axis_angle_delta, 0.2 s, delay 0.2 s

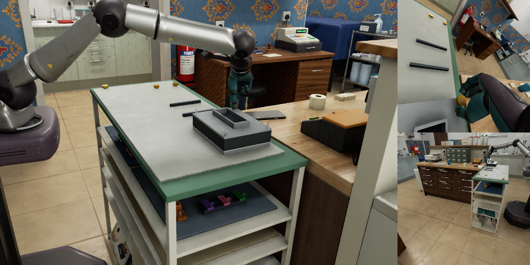R 712 -65 942, 0 -1 -100, 47 88 -1, 31, tips 15 24 124, 24 70 125, 7 70 125, -10 40 66, -22 39 60. Base. Camera 235 -1030 1294, 32 86 -40, 94 -34 2

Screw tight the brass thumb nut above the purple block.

position: -0.1 -0.3 -0.1; rotation: 0.04 0.00 1.00 17.5; thumb: 0.0 0.0 0.0; ring: 0.0 0.0 0.0; little: 0.0 0.0 0.0
base: 0.0 0.0 0.0
